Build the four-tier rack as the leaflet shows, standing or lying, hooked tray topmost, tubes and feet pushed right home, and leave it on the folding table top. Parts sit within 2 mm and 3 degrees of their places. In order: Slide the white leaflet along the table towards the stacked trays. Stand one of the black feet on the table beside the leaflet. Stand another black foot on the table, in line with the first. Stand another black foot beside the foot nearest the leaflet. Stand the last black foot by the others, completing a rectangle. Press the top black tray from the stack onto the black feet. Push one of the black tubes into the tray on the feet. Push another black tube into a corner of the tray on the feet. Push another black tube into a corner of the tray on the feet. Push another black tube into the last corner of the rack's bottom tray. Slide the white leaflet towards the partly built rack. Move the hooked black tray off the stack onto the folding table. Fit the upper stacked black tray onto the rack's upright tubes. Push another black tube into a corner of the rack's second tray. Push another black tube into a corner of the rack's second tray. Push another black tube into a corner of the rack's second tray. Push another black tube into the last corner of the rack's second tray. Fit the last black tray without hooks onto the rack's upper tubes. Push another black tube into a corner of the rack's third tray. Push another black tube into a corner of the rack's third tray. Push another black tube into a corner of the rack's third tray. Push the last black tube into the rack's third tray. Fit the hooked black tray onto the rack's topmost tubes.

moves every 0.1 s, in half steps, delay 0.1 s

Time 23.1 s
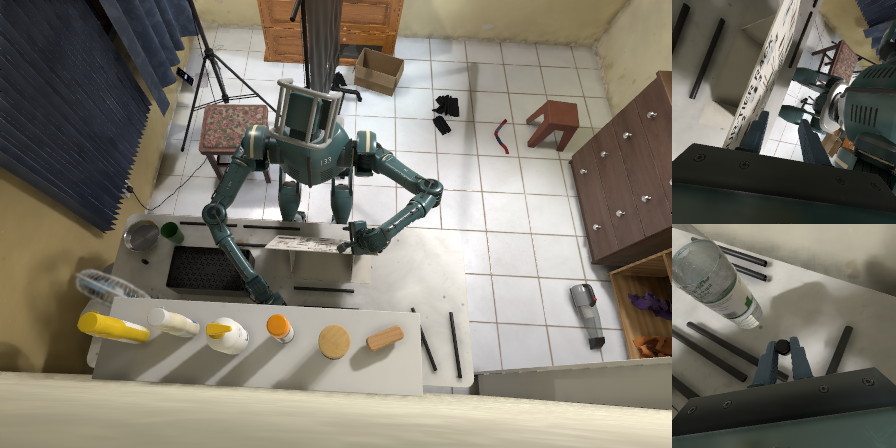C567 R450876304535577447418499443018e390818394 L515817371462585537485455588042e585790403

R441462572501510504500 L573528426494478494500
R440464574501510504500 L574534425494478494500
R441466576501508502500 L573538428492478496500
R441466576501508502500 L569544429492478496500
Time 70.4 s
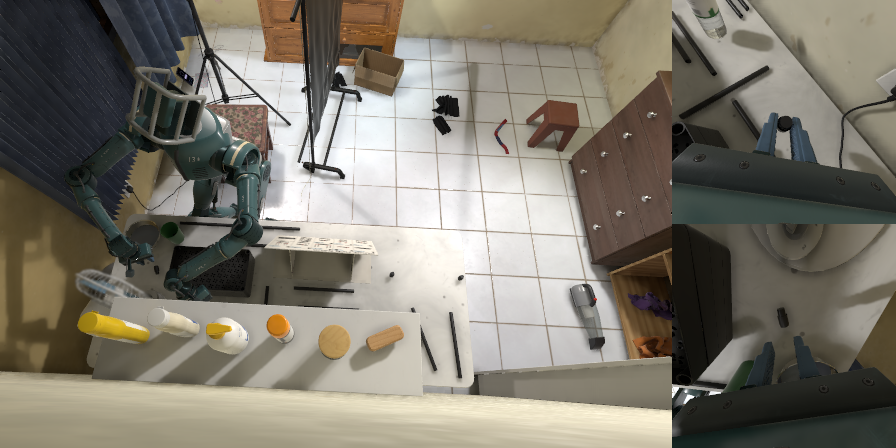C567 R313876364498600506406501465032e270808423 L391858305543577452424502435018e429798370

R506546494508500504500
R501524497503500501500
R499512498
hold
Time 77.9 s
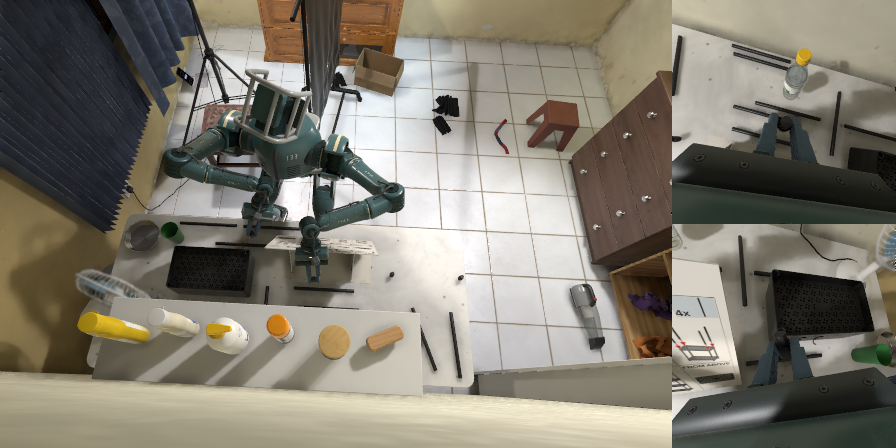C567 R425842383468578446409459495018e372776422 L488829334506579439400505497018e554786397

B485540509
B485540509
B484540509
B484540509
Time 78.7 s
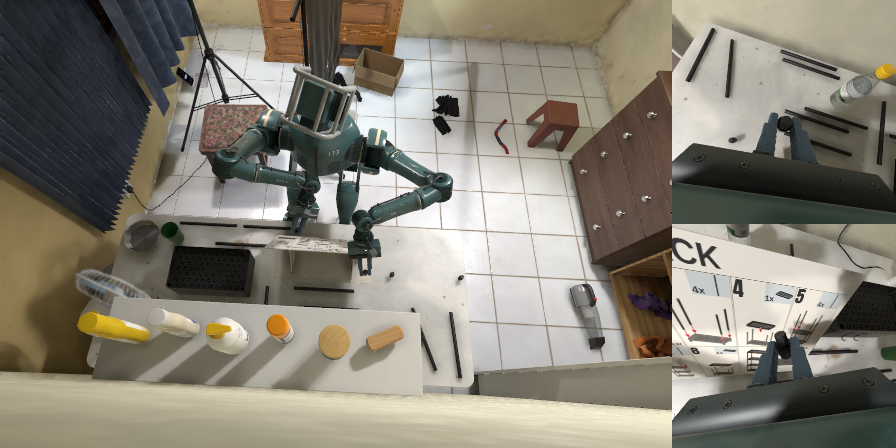C567 R468842386471578445409460490018e413776422 L534828341509579440400505492018e596786407

B485540509
B485539508
B485538509
B486538509
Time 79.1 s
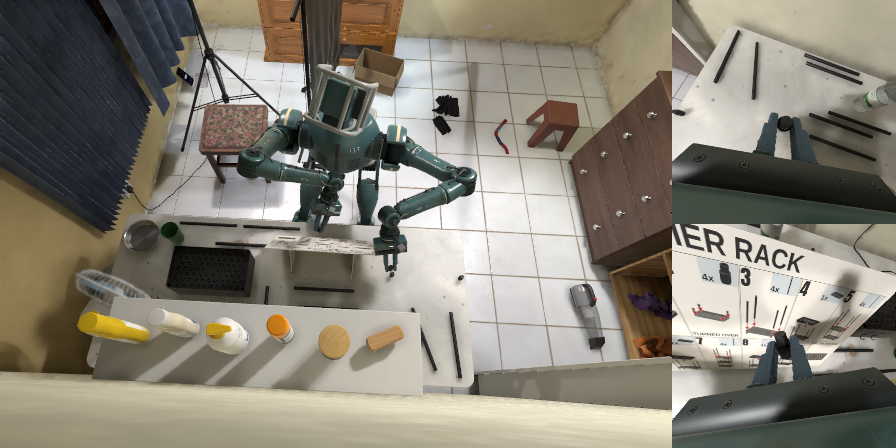C567 R489842388473578444409459487018e433776423 L557828345511579440401505489018e617786413

B486537508
B486537508
B486536508
B487535508
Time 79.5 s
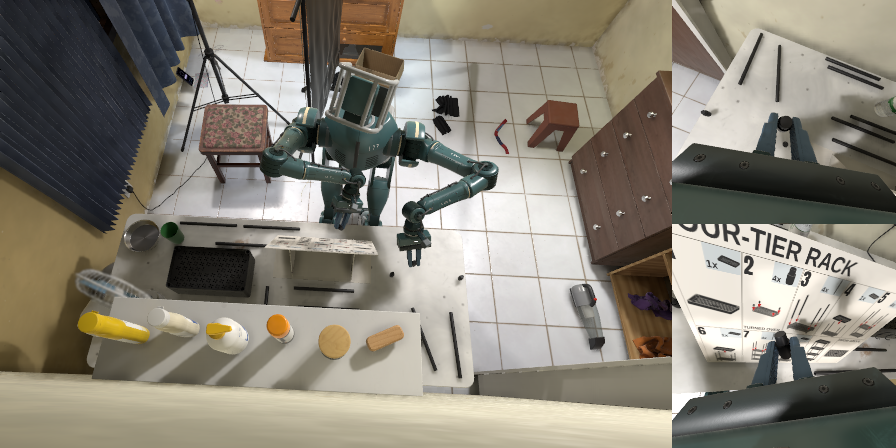C567 R510842391474578443410459485018e453776424 L578828350512579440401505486018e636786419

B487534508
B487534508
B488533508
B488532507
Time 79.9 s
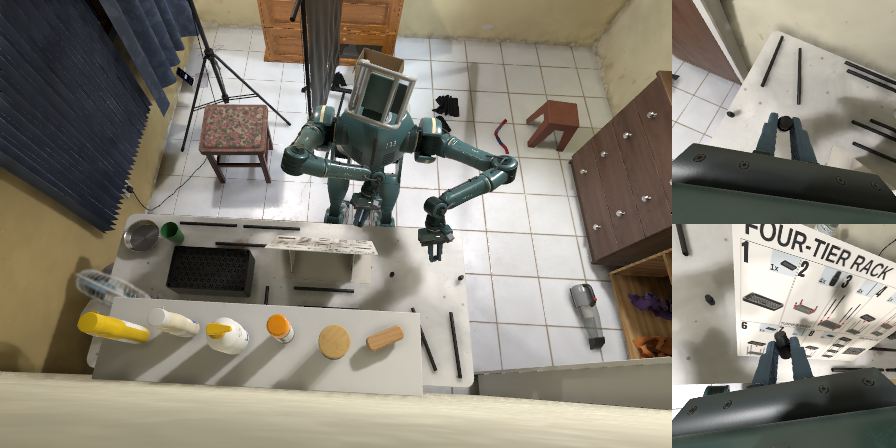C567 R528842394476578442410459483018e470776426 L597828355514579441401505484018e654786426

B488531507
B489529507
B490528507
B490527506
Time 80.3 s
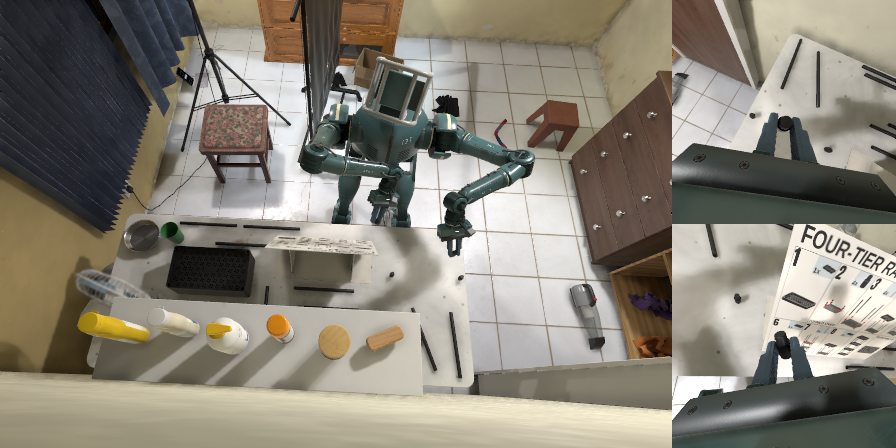C567 R545842397477578442411459481018e486776428 L615828359515579441402505481018e670786432

B490526506
B491525505
B491523505
B492522505
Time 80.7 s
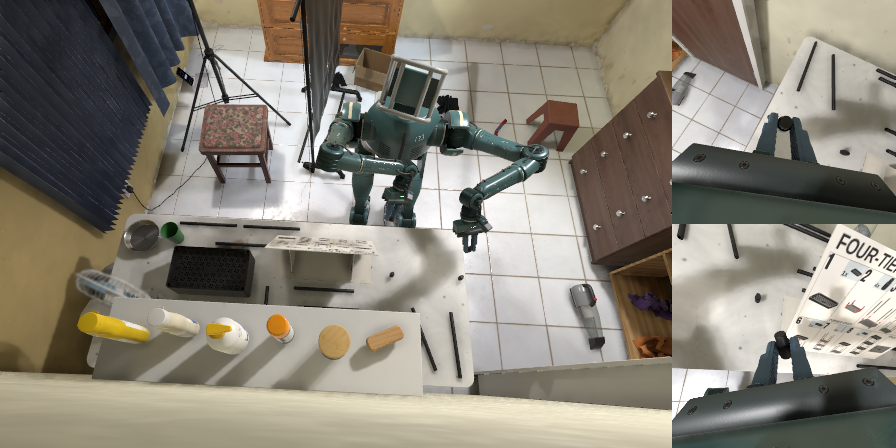C567 R558842400478578441411459479018e500776429 L629828363516579441402505480018e683786437

B492520505
B493519504
B493518504
B494516504
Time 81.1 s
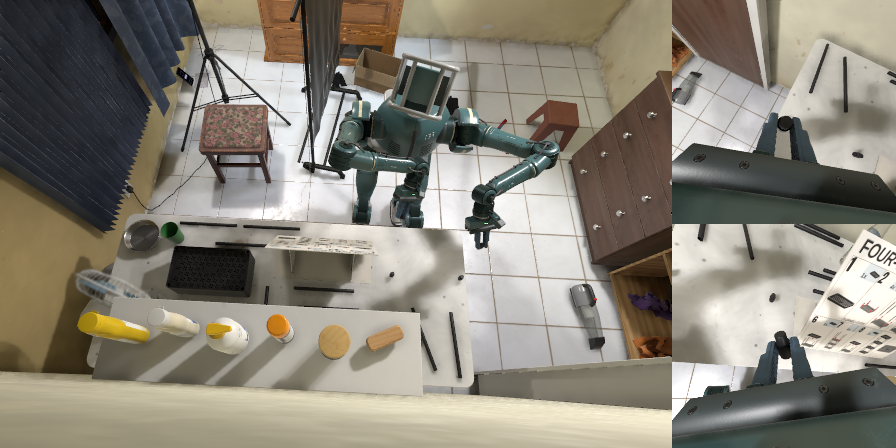C567 R569842403479578441411459478018e510776431 L641828367517579441402505478018e693786441

B495514503
B496513503
B496511503
B496509502
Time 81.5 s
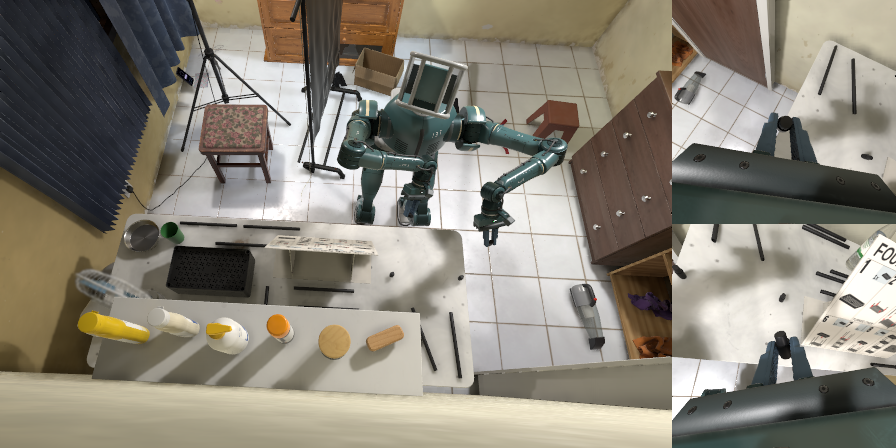C567 R577842404480578441412459477018e517776432 L649828369518579442403505477018e701786444

B497508501
B498507501
B498505502
hold
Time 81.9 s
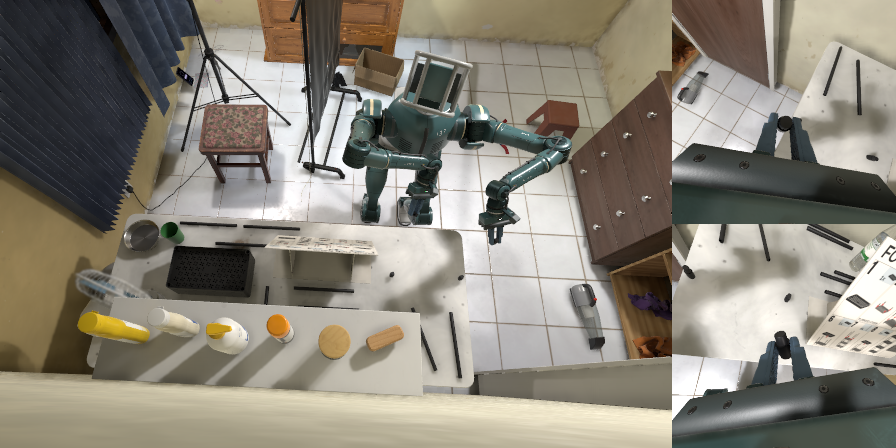C567 R581842406480578441412459477018e522776433 L653828371518579442403505477018e705786446

hold
hold
hold
hold
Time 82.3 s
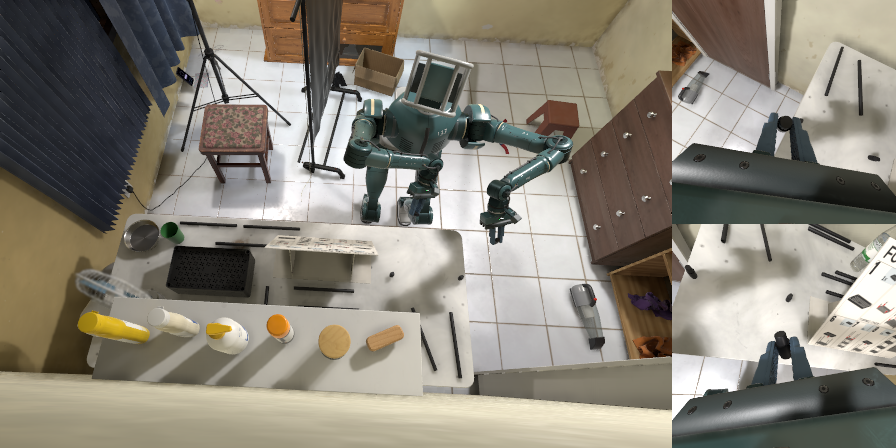C567 R582842406480578441412459476018e522776433 L654828371518579442403505477018e705786446

R497508497492500494500 L496514506500510500500
R493520492482502489500 L490530509499518503500
R487534485474504485500 L487550517499526503500
R482546483469504483500 L482566523499530503500
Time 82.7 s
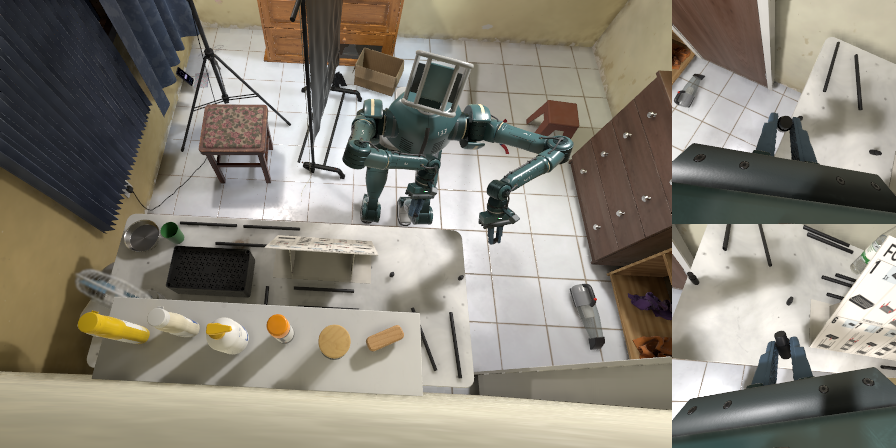C567 R581844405483575436410462480018e521777433 L653832372514579440402504483018e707789447

R479554482468504481500 L481576525499532503500
R477554482468504481500 L480580528499534503500e526536521
R477556482469504483500 L478584530499534503500
R477558482469504483500 L478584530501532502500
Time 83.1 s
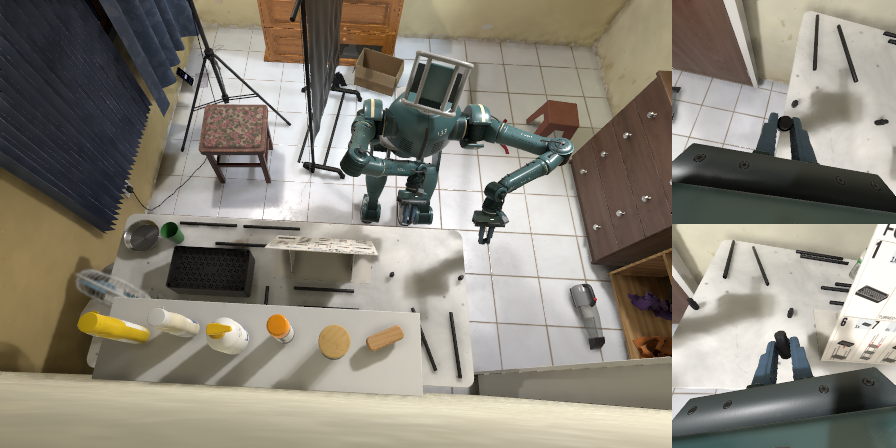C567 R577855401489559420405471491018e520785429 L649848378497578438400503508018e713797451

R477560482468504481500 L480586530501532502500
R477562482468502481500e514570479 L480588530499532503500
R477564482467502481500e521576481 L480588528499532503500
R480564483468502481500e506592485 L482588527499530503500
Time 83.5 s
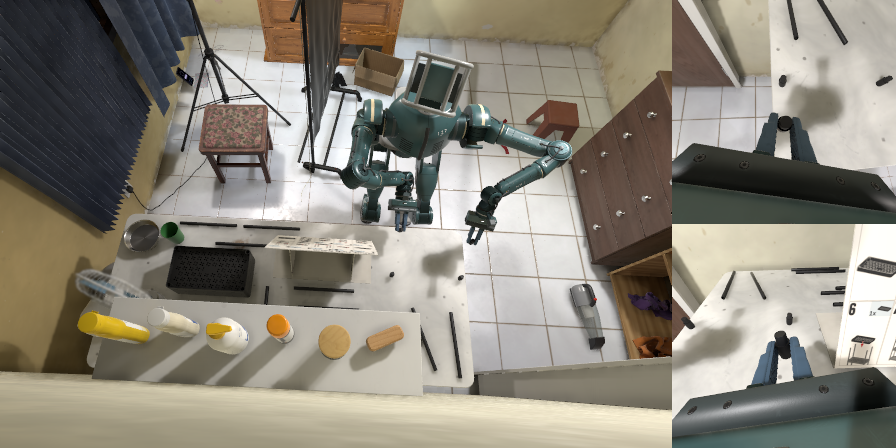C567 R571869397494540409401483499018e522799424 L644867385481578440405502532018e717806454

R483566487471504482500 L485584524499526503500
R484564490474504485500e480614504 L487572517499522503500
R490552495482502489500e470598512 L493554511501516502500
R491538499489500493500e473570515 L496538506501510502500
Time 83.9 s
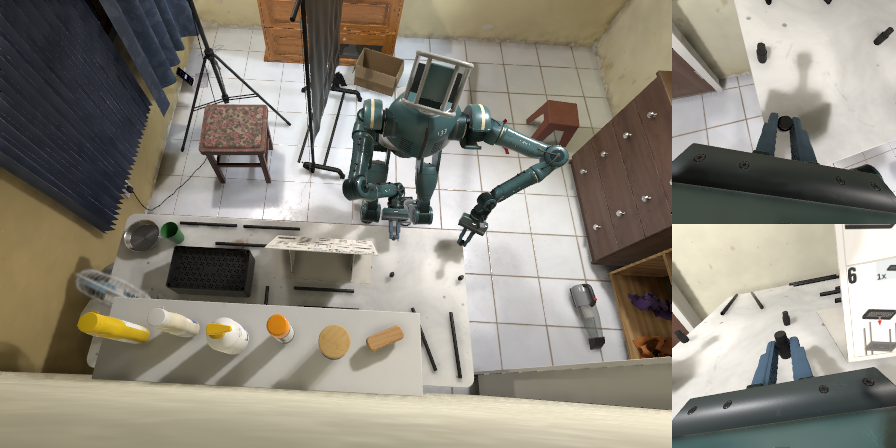C567 R567883394495520402400496505018e522822422 L641885390468577444413500550018e718813454

R498520501494500496500e483542512 L499520503500504500500
R500510500497500499500e488524508 L499510503
Re493510504
hold
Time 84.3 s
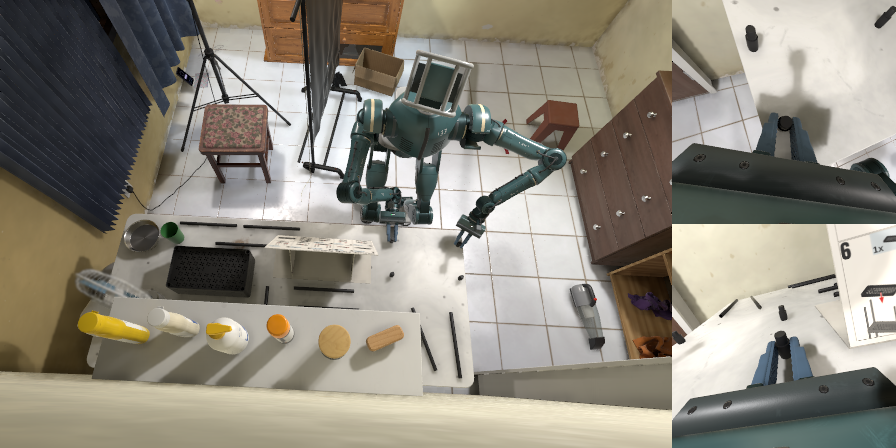C567 R566889394495514401400500505018e518832425 L640890391465577446416500554018e718815453

hold
R500502500
R499506498 L499504498
R499510498e495512504 L501508497
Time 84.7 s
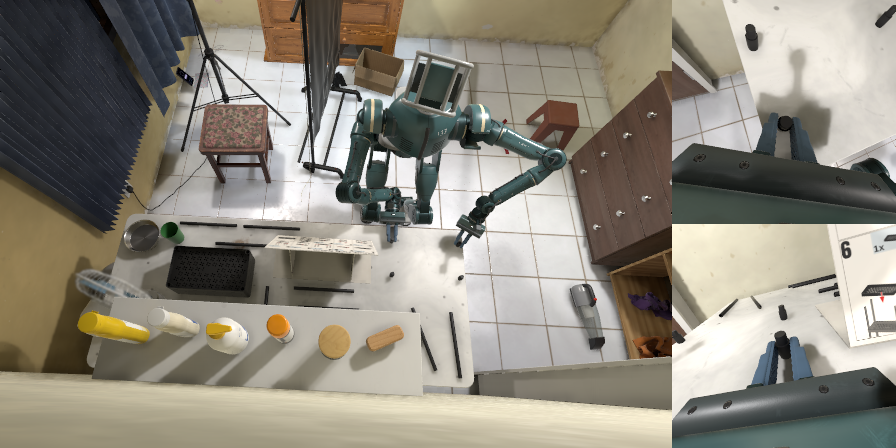C567 R566889394495514401400500505018e517833425 L640890391465577446416500554018e718815453

R499510498e492518507 L501508497
R500508500e490518508 L500508500
R500508500e490516508 L500508500
R500508500e490516508 L500508500
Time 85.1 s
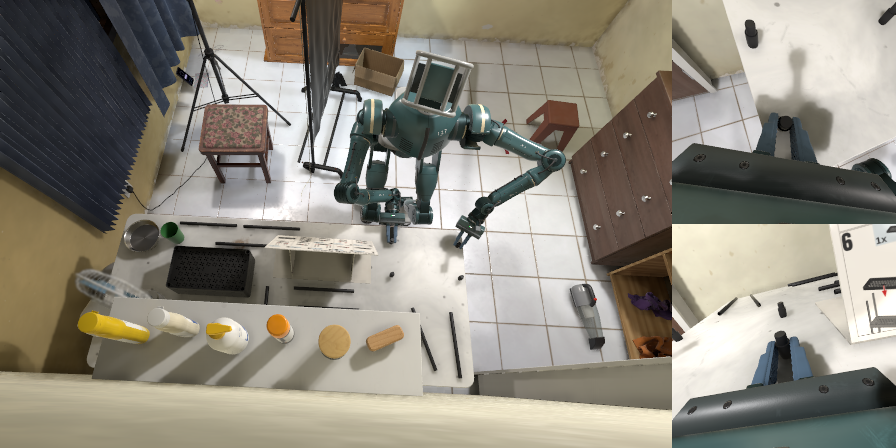C567 R566891394495514401400500505018e515836426 L640892390465577446416500554018e717816453

R500506500e490514508 L500506500
R500506500e488514508 L500506500
R500500500e502498499 L500500500
hold
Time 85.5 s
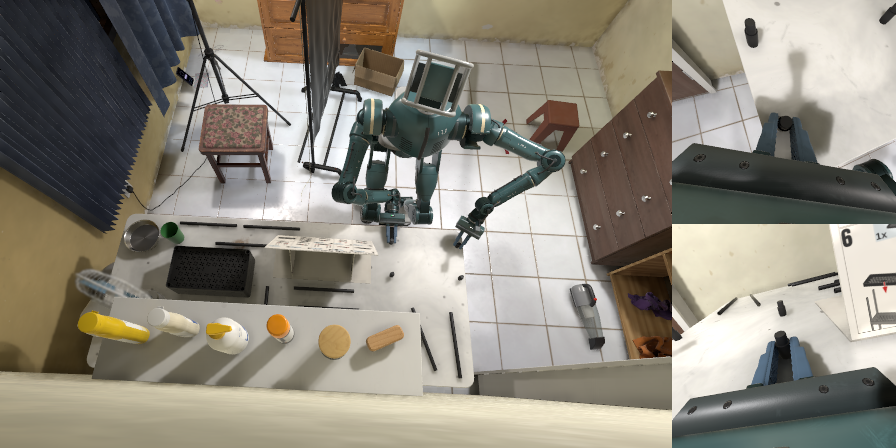C567 R566892394495513401400500505018e513839428 L640893390465577446416500554018e717816453

hold
hold
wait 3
R500504500e495508504
R500506500e492514507
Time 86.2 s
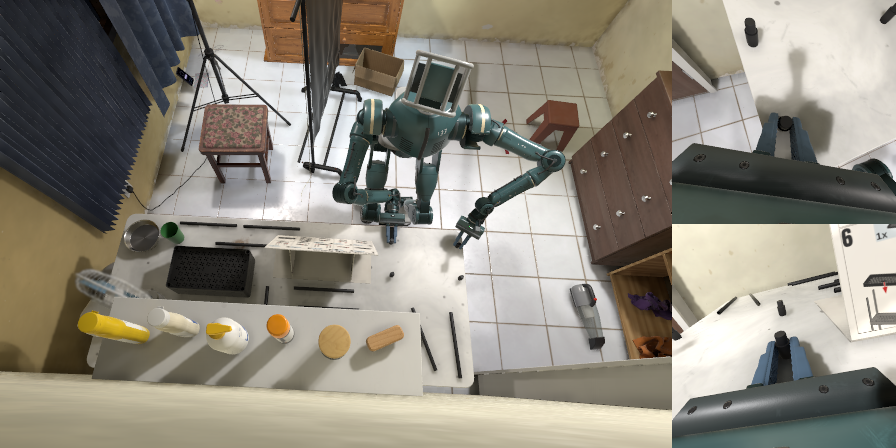C567 R566892394495514401400500505018e514838427 L640893390465577446416500554018e717816452

R500500500e502498499
hold
hold
hold
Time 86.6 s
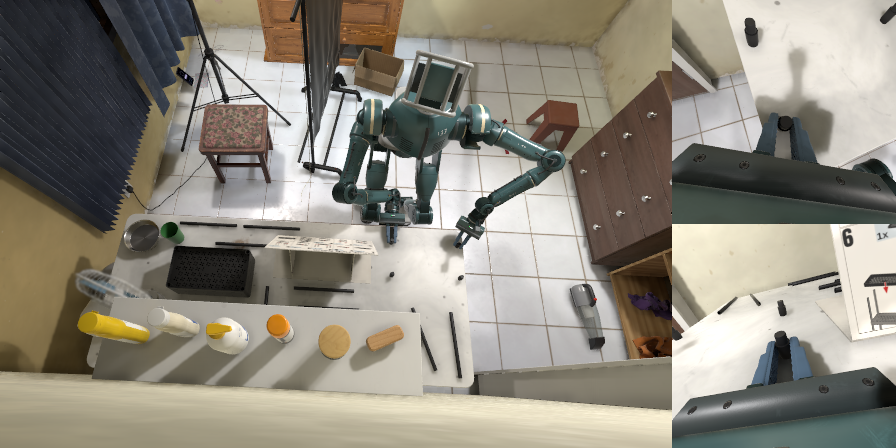C567 R566892394495514401400500505018e514838428 L640893390465577446416500554018e717816452

hold
hold
R500500500500500500524 L500500500500500500524
hold
hold
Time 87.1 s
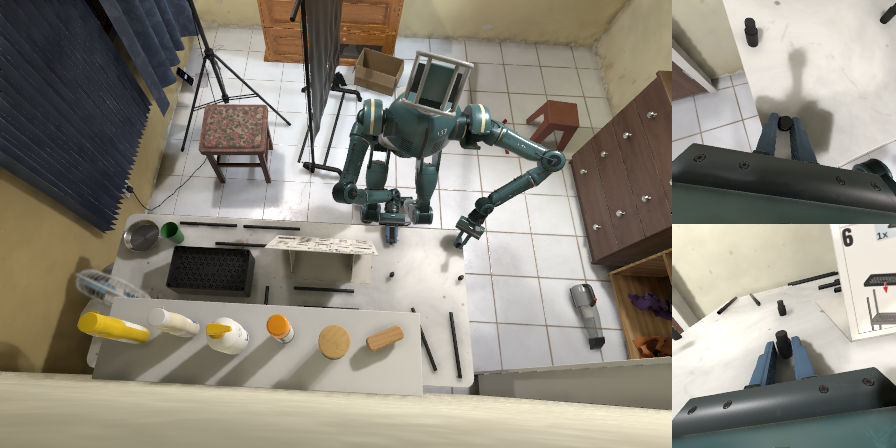C567 R566892394495514401400500505027e514838428 L640893390465577446416500554022e717816452

hold
hold
hold
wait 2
R498466501e475494506 L500466500
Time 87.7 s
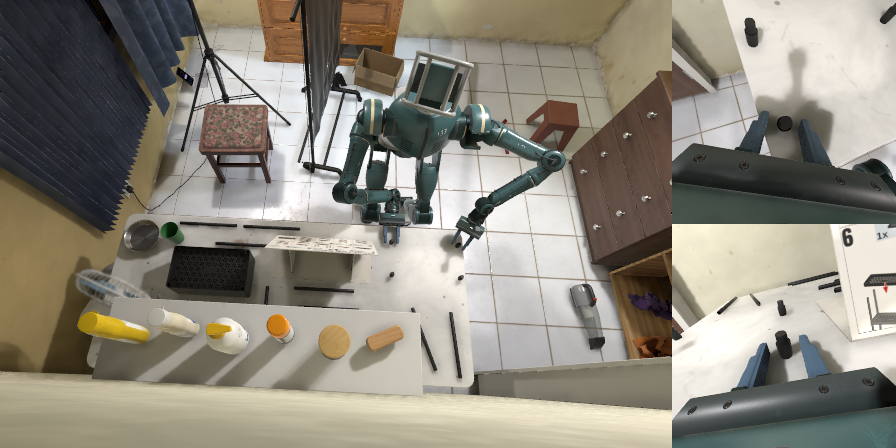C567 R566892394495514401400500505042e514838428 L640893390465577446416500554042e717816452

R496434501502500499500e452488514 L498432501
R477426501510500499500e421482528 L482426504500494500500
R456430500521500499478e403466538 L466436505500486500478
R432436497525500500500e397434544 L444442508500480500500
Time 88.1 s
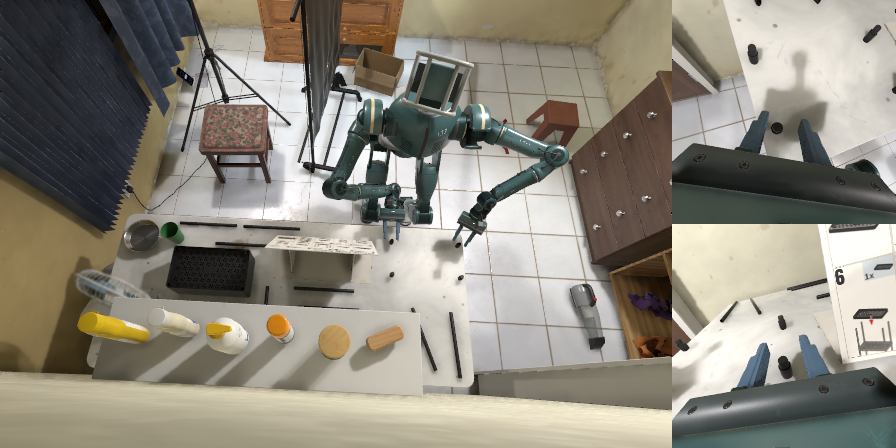C567 R563879394495520402400500505042e504836431 L638880391467577445414500551042e718812454

R420438499527500500500 L428444511500478500500
R414442501529500499500 L420448512500478500500
R408444503531500498500 L416450513500478500500e421468419
R408446503529500499500 L416452513498478501500e409466422
